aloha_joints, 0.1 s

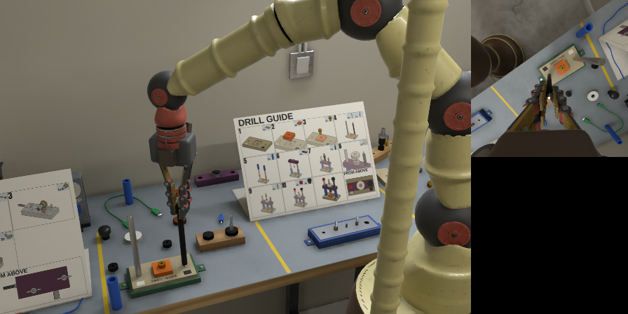R joints -50 7 28 86 0 60 -95, 395 439 191, 0 0 -100, 58 82 0, 12. Torso joints 178. Base. Camera -503 656 765, 83 -33 -44, -39 -92 -3
[-0.875, 0.118, 0.485, 1.493, 0.003, 1.043, -1.652, 0.09, 0.178, 0.000, 0.000, 0.000]

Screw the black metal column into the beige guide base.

[-0.873, 0.117, 0.485, 1.496, 0.004, 1.041, -1.165, 0.05, 0.178, 0.000, 0.000, 0.000]
